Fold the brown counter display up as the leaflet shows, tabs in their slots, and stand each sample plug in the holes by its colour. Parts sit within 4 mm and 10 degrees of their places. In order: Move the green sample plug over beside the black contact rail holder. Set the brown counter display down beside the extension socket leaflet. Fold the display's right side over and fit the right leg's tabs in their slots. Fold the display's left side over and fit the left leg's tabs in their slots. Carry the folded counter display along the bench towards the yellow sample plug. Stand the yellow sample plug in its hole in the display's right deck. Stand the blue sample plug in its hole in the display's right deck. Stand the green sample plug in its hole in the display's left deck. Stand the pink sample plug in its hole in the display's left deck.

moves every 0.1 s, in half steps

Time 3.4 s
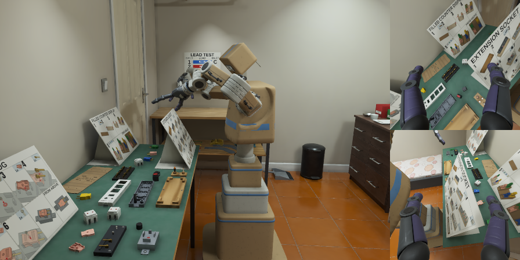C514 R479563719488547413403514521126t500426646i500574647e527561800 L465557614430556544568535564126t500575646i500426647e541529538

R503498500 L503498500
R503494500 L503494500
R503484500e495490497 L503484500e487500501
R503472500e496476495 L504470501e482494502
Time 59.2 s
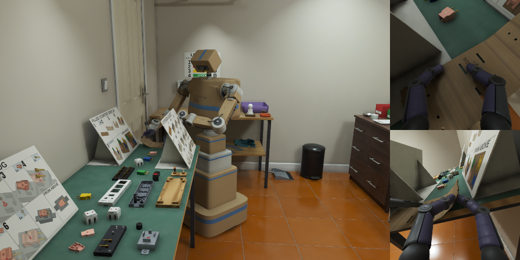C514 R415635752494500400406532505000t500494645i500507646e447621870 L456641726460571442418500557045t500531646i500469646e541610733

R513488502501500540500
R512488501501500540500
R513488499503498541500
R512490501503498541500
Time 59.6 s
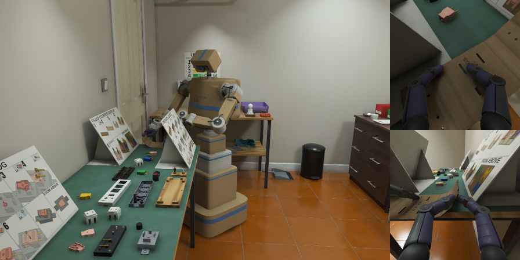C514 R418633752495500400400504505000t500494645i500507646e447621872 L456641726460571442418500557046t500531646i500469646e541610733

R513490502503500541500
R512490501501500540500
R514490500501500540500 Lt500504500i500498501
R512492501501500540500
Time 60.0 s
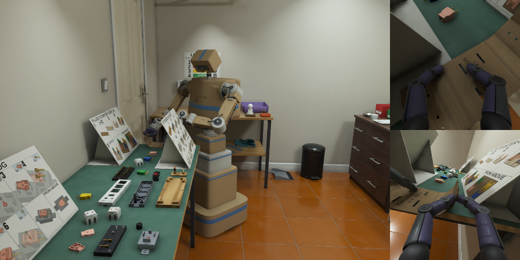C514 R420632752494500400403475505000t500494645i500507646e446621873 L456641726460571442418500557046t500532646i500469646e541610733

R513492502503500541500
R512492501503500541500 Lt500503501i500497501
R514492500503500541500
R514494500501500540500 Lt500502501
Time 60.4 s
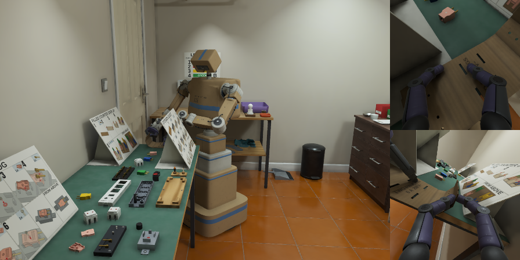C514 R422631752494500400414449505000t500494645i500507646e445620875 L456641726460571442418500557046t500532646i500470646e541610733

R512494501501498540500
R512494501503498541500
R512494501503500541500 Li500496501
R513496502501500540500
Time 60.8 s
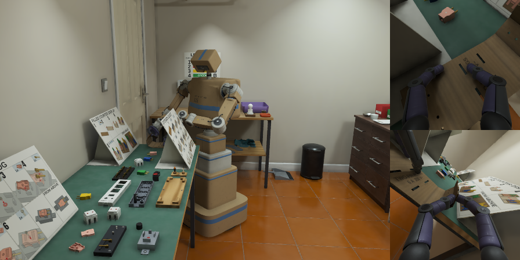C514 R425630752495500400432426504000t500494645i500507646e444620876 L456641726460571442418500557046t500532646i500469647e541610733

R514496500501500540500
R514496500503500541500
R512498501504500540500 Lt500502501
R512498501501500540500
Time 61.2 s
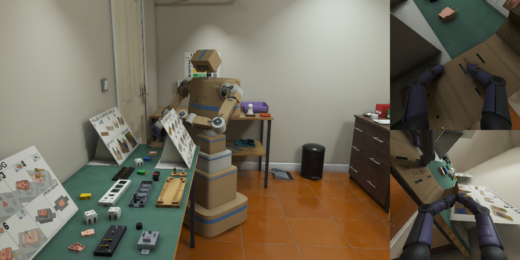C514 R427630752494500400456410502000t500494645i500507646e443619876 L456641726460570442418500557046t500532646i500469647e541610733

R513498502501500540500
R513500502503500541500
R512500501503500541500
R512500501503500541500
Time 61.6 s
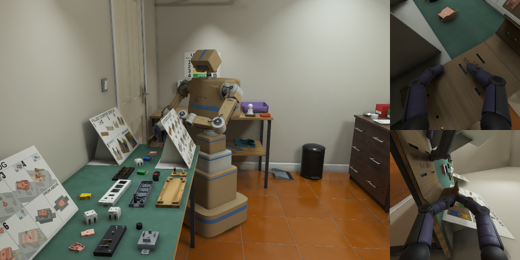C514 R429631751494500400483401501000t500494645i500507646e442619876 L456641726460570442418500557046t500532646i500469647e541610733

R512500501503498541500
R512500501503498541500
R510502503503500541500
R510502503501500540500
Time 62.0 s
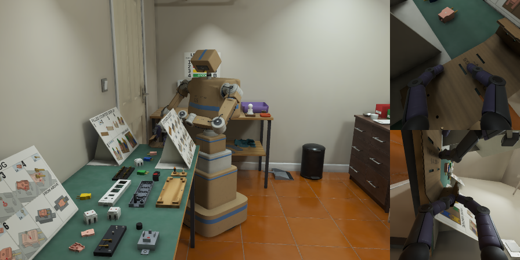C514 R431632752494500400512401499000t500494645i500507646e441618876 L456641726459570442418500557047t500532646i500469647e541610733

R510502500501500540500
R510502500503500541500 Lt500501500
R512502501503500541500
R512502501503500541500
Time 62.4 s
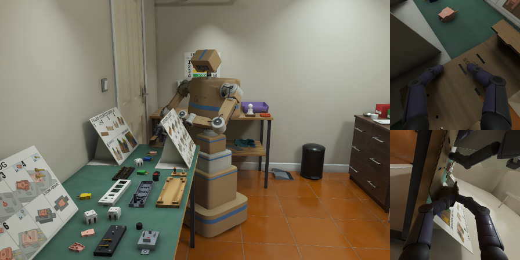C514 R433633751494500400540408498000t500494645i500507646e440617876 L456641726460570442418500557047t500532646i500469647e541610733

R512502501501500540500
R512502501503498541500
R512502501503498541500
R509504501503500541500
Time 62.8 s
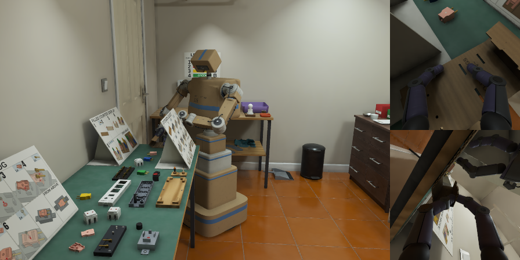C514 R435634751495500400565424497000t500494645i500507646e440617875 L456641726460571442418500557047t500532646i500469647e541610733

R509504501501500540500 Lt500500501
R509506501501500540500
R509504501501500540500
R509504501504500540500
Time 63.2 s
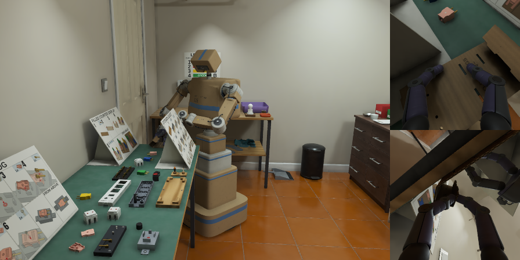C514 R436635751495499400584445496000t500494645i500507646e439616874 L456641726459570442418500557046t500532647i500469647e541610733

R512504501503500541500
R512506501503500541500 Lt500500499
R513506502502500538500e493492490
R512506501502500538500e493492490
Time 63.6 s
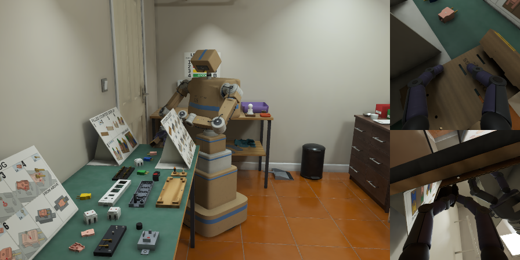C514 R438637751494500400596471495000t500494645i500507646e439615873 L456641726460571442418500557046t500532646i500469647e541610733

R512506501503500541500
R512508501503500541500
R510508500502498538500 Lt500500501
R507504500501498526500
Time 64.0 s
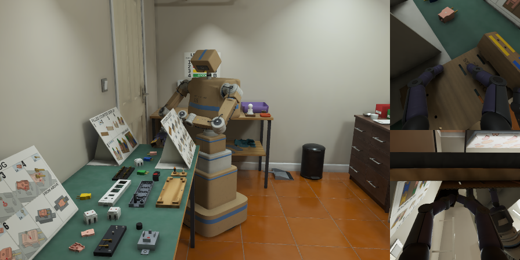C514 R440639751495500400600498495000t500494645i500507646e438615871 L456641726460571442418500557046t500532646i500469647e541610733

hold
hold
hold
R506498499502500511500 Li500498500
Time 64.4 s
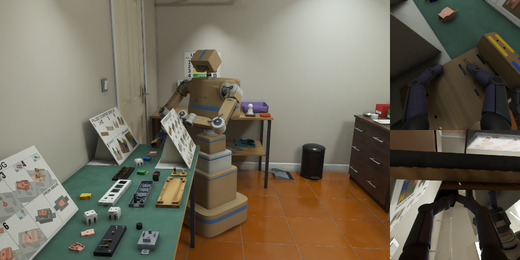C514 R440639751495500400600501495000t500494645i500507646e438615871 L456641726460571442418500557046t500531646i500468647e541610733

R510498500503500524500
R510498500504500530500
R510500500504500530500
R510500500502500528500
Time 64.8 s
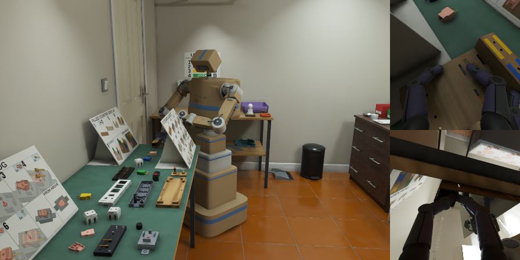C514 R442640751495501400598520495000t500494645i500507646e438614870 L456641726459571442418500557047t500531646i500468646e541610733

R510498500502500528500 Li500499501
R507498500502500518500
R504496501501500508500
hold
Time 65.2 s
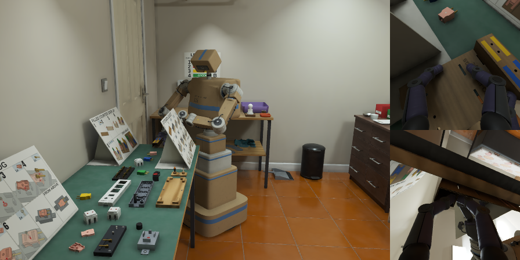C514 R443640751494501400595531495000t500494645i500507646e438614870 L456641726459570442418499557047t500531646i500468647e541610733

Li500500501
hold
R504496501498500503500 Li500501500
R504498501497500505500
R504500501
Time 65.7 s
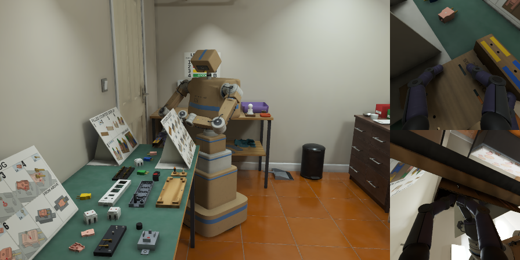C514 R443640751494500400594532495000t500494645i500507646e438614870 L456641726459570442418499557047t500531646i500468647e541610733

R502500501499500504500
R502500501 Lt500501501
R500500500500500500500 L503508500i500501500
R502502501499502487500
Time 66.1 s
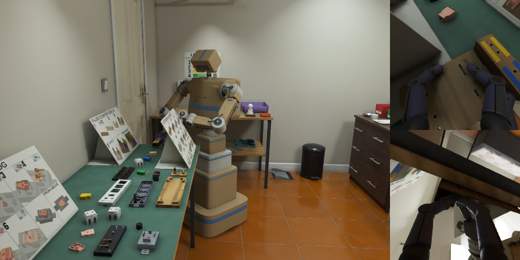C514 R443641751494499400595532494000t500494645i500507646e439615869 L456641726459570442418500557047t500532646i500468647e541610733

R502504501498504472500 Lt500501500i500502500
R504506501498506464500
R502506501498506464500
R502506501499504477500
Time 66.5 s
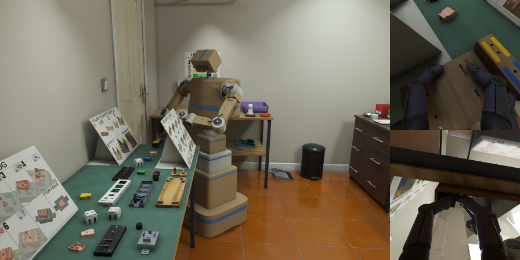C514 R443641751490499400599508490000t500494645i500507646e442617870 L456641726460570441418500557047t500532646i500469646e541610733

hold
Li500501500
hold
R503504502503500502500
R503500502504498515500 Lt500499500
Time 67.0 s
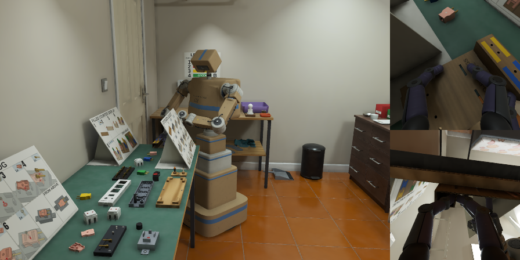C514 R443641751490499401599507490000t500494645i500507646e442618870 L456641726460570441418501557047t500532646i500469646e541610733

R502496501504496530500
R502492501503494537500
R502490501503494537500 Li500502501
R500492500501496526500
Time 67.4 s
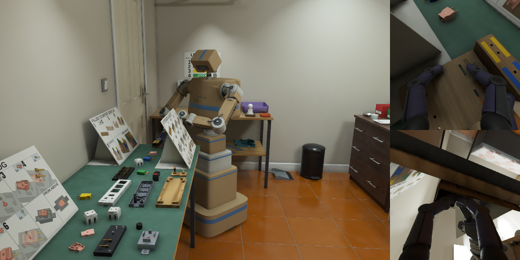C514 R443641751494500400595532494000t500494645i500507646e439615870 L456641726460570442418500557047t500531646i500468647e541610733

R499492502
R497494500
R496496502
R499498502 Li500502500
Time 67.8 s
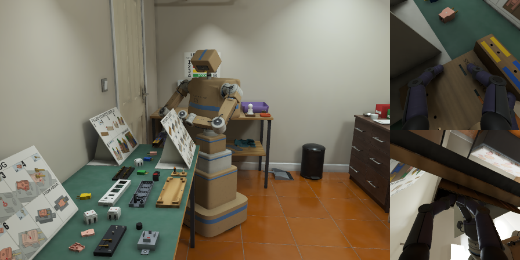C514 R443640751495499400594533495000t500494645i500508646e439615870 L456641726460570442417499556046t500532646i500469647e541610733

R502500501500500500500 Li500502500
R502500501499502487500t500522487i500465475
R502502501498504472500
R503504502498506464500 Lt500499500
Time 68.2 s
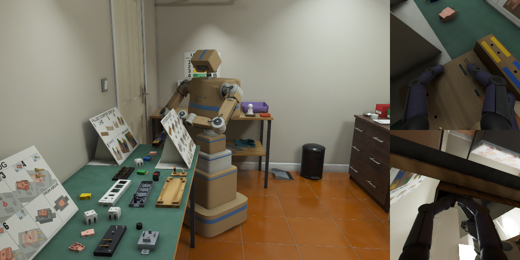C514 R443641751493499400598520493000t500494645i500507646e440616870 L456641726460570441417500556046t500532646i500469647e541610733

R502506501497506466500
R502506501499504477500
Lt500498499
hold
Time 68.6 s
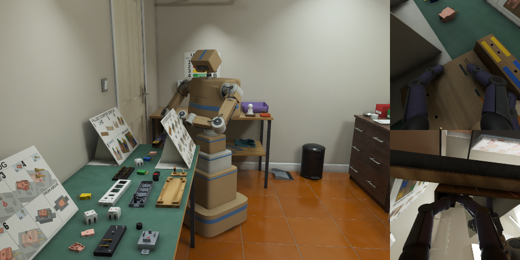C514 R443641751490499400599507490000t500494645i500507645e442618870 L456641726460570441418501557045t500531646i500470646e541610733

hold
R503500502502498514500 Lt500499500
R503496502504496530500 Li500501501
R503494502504494540500 Li500500501
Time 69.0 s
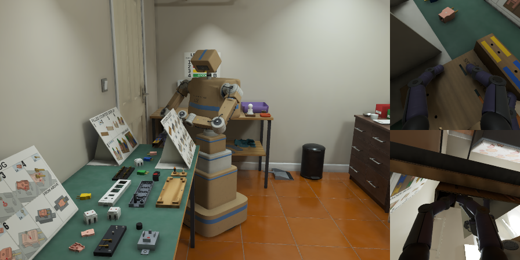C514 R443641751492499400598520492000t500494645i500507645e441617870 L456641726460570441418501557044t500530645i500469647e541610733

R504492501502494538500 Lt500500501
R504492501501496523500e486486492 Lt500501501
R506492499500498510500 Li500501500
R506494499 Lt500502501
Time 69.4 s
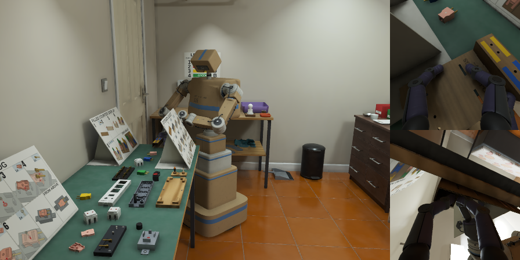C514 R443640751494499400594533494000t500494645i500507645e439614869 L456641726460570442418500557044t500529646i500469647e541610733

R507496500 Lt500503501
R506498499
R503498500501500498500 Lt500504501
R501500498499502487500
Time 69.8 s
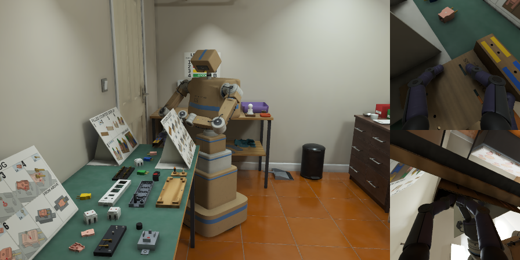C514 R444641751494500400595532494000t500494645i500507645e439615869 L456641726460571442418500557044t500530646i500469647e541610733

R503504500497504473500 Lt500504501
R504506501498506464500 Lt500504501i500501500
R503506500499506463500 Lt500504501
R503506500500504476500
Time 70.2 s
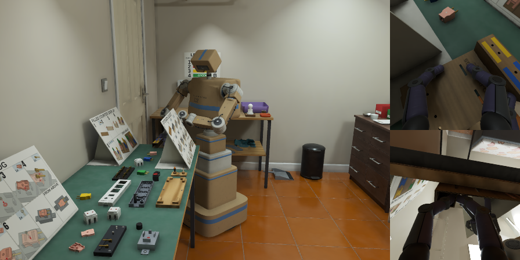C514 R443641751490499401599508490000t500494645i500507645e442617870 L456641726460570441418500557045t500532646i500470646e541610733

hold
R503504500501500498500 Li500500501
hold
Li500499501
R504502501 L502504501
R500502500 L499502502
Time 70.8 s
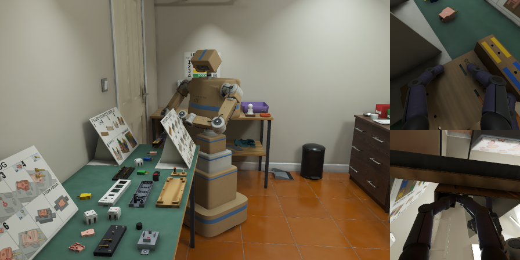C514 R444641751490499401599507490000t500494645i500507645e442617870 L456641726460571441418501557046t500532646i500470646e541610733

R484500501 L484502501
R468500504 L468502504t500501500
R449502506 L450502504
R441502507 L442502505
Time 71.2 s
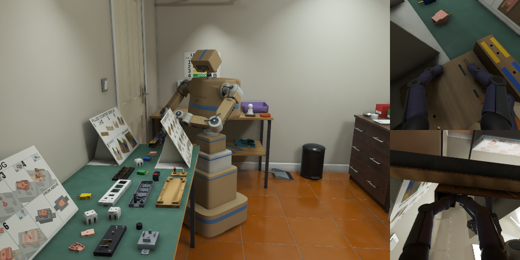C514 R436641751490499401599507490000t500494645i500507645e440616870 L449641726461571441417501556049t500533647i500468646e536609736

R445500508 L447502506t500499500
R454500506501500498500t500517491i500472483 L455502505
R472500505500502493500t500506498i500490496 L473502503t500494499i500508499e479498522
R489500505499504487500t500499500i500501500 Lt500490497i500514497
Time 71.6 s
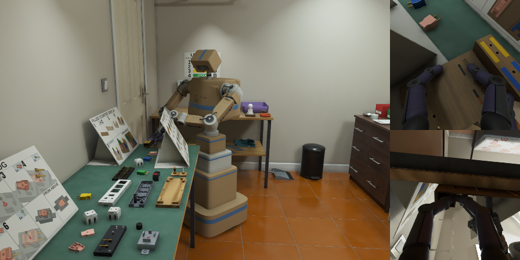C514 R429641752490500401599505490000t500493645i500507646e438614871 L441641727461571441417501556048t500532646i500468647e528607742

R499500504500504490500t500497500i500503500 Lt500489497i500516496
R503498507t500496499i500504499 Lt500495499i500510498
R506498516 Lt500500501i500505500
R507498527t500495500i500505500 L500494503i500503500
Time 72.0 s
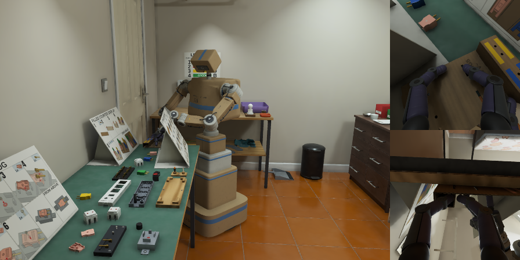C514 R429642754488500401599500488006t500489645i500511645e438615873 L441642727460571442418501557031t500523644i500476645e529607742

R519498538500500510500t500495501i500505501 L500470503
R534498539503500520500t500495501 L490444503t500497500i500506499
R546500525504500530500i500503501 L460442508t500495499i500507499
R553502508503498537500 L429460513t500498501i500501502
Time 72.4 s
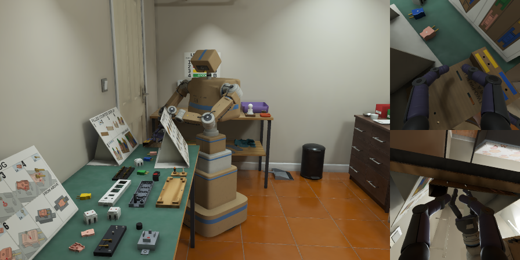C514 R436642760488500401598516488016t500484646i500516646e437615879 L435633728460571442418500557022t500521645i500482645e525604743

R557504499504498540500t500499500 L415478516t500496501i500502501
R557502496504500540500 L424492514t500490497i500514495
R558502495504500540500i500501500 L449510510t500497501i500503501
R556502493504500540500e515508476 L478522507t500497501i500501502
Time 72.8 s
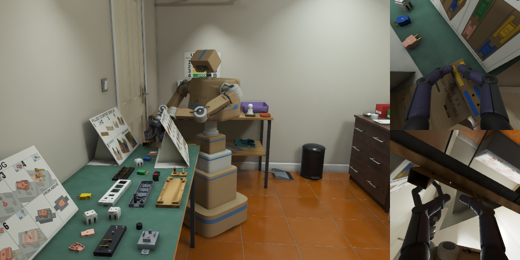C514 R447643760488500401590543490017t500483646i500517646e441618877 L422633730461571442417501556011t500515645i500488645e512595755

R546502494504500532500 L494516501t500501502i500496503
R522500496 Lt500490496i500514494
L503502500t500481491i500528486
R500498500500500500500 Lt500482491i500527486
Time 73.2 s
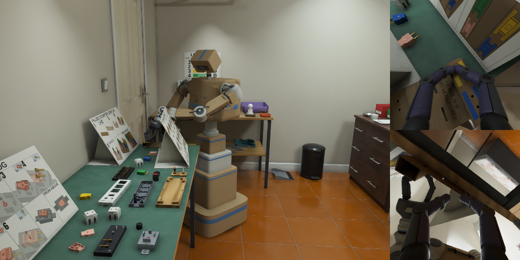C514 R451644759488500401585552490018t500483646i500517646e442618874 L421635731461571442418501557000t500508643i500496642e512595756

Lt500506503i500491504
Lt500507503i500489505
Lt500507503
R503498500 Li500492503
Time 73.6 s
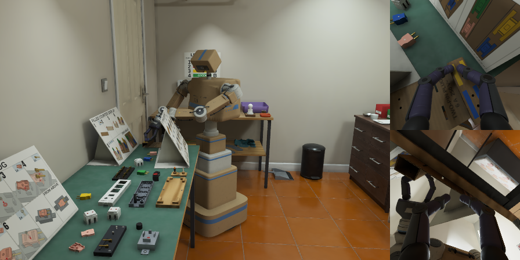C514 R451644759488500401584553490018t500483646i500517646e442618874 L421635731460571442418500557006t500512645i500490645e512595756

R513498499501500508500 L503502500t500505502i500493503
R530500496503502520500 L503504500
R543500494504504530500 L504506498t500503502i500494503
R553502494504504535500 Li500494503
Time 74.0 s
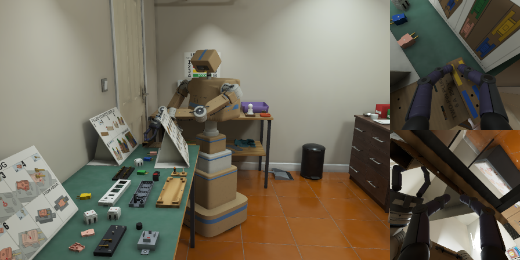C514 R457644758487500401575565490018t500483646i500517646e444620872 L421634731460571442418500557009t500514646i500489646e511595756

R556502493505504538500
R557502492507502539500 L505506496i500493503
R550502484506502536500
R546502474504504532500t500501500i500498500 Li500492503
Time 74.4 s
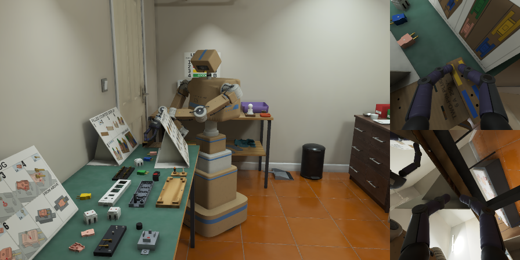C514 R468645756485500401555583492018t500483646i500517646e451622867 L421634731460571442418500557008t500514646i500488646e511595756

R528500464502502521500t500504500i500495500
R511498454
R497494463500500503500t500504500i500495500 Li500491503
R497488483t500504500i500495500 Lt500503501
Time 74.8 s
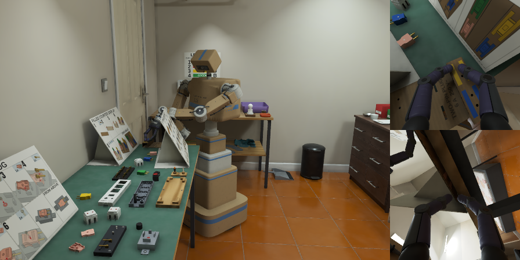C514 R470645748484499401549587491008t500487646i500512647e457623860 L421634731460571442418500557009t500514646i500488646e511595756

R500484497t500504500i500495500
R502482501t500504500i500495500 Li500490504
R499484502t500504500i500499500
R499484502t500501500i500497499 Li500489504
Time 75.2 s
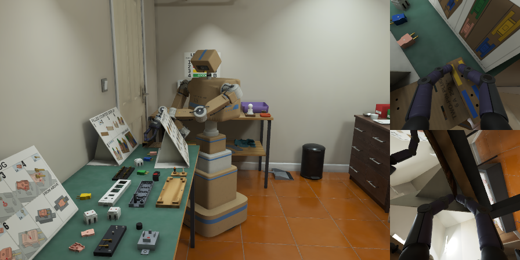C514 R469642748484500401549587492002t500491646i500510647e455622860 L421634731460571442418500557010t500514646i500487647e511595756

R499484502498500489500t500510495i500482491
R497484500496500475500t500518490i500468481 Li500490503
R497486500494500467500t500523486i500463475
R497486500493500461500i500466476
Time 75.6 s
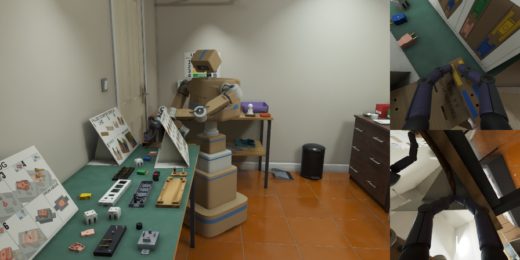C514 R469639748484500401564576490000t500493645i500506646e454622862 L421634731460571442418500557010t500514646i500487647e512595756

R496486502493500461500t500523486i500466476
R494486501493500461500t500520489i500470481e497500505 Lt500504500
R494488501493500461500t500518490i500473483e497500505
R494488501493500458500t500520488i500469480e498502506
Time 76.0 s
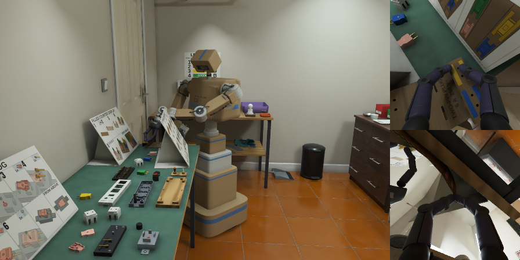C514 R468637749484500401583554487000t500493645i500506646e453622863 L421634731460571442418500557013t500517646i500487647e511595757

R492488501495500459500t500522487i500466477 Li500490502
R490486500493500461500t500523486i500466476 Lt500500501
R489486502493502461500 Lt500499500
R489488502493502461500
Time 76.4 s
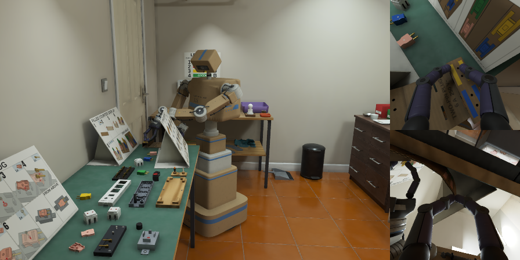C514 R466634749484500401595528484000t500493645i500506646e453623866 L421634731460570442418500557015t500516646i500484647e511595757

R489490502495500459500 Lt500498500
R490490500495500459500
R490490500493500461500 Li500493502
R492492501493500461500 Lt500498500i500494503
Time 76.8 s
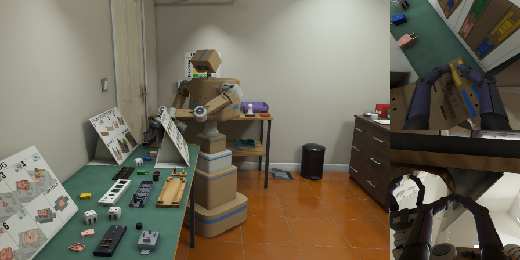C514 R463632749484500401599500484000t500493645i500506646e453623868 L420634731459570442418500557015t500516646i500484647e511595757

R492494501495500459500 Lt500498500i500495503
R492492501493500458500t500522487i500467477 Li500496502
R492492501493500461500t500518490i500472482 Lt500498499
R492494501493500461500t500514493i500477487 Li500496502
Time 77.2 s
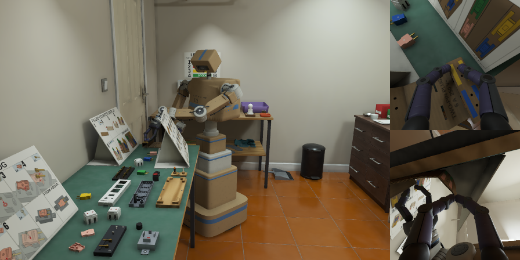C514 R461631750484500401594471485000t500493645i500506646e453624870 L421634731460570442418500557013t500514646i500485647e511595756

R492494501493500461500t500510495i500483491
R489494502493500461500t500507497i500488494 Li500496502
R489494502493500461500e497500505 Lt500501501i500496502
R489496502495500459500 Li500496502
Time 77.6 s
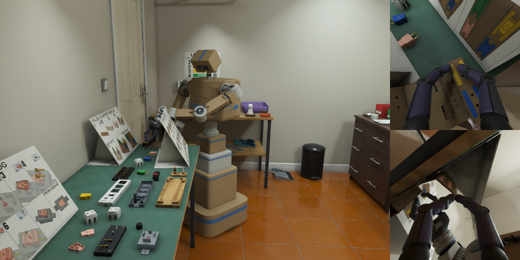C514 R459630750484500401582445487000t500492645i500507646e454625872 L421634731460570441418500557011t500513646i500485647e511595756

R489494502495500459500i500487494 Lt500501500
R492496501493500461500 Li500497501
R492496501493500461500
R492496501493500461500
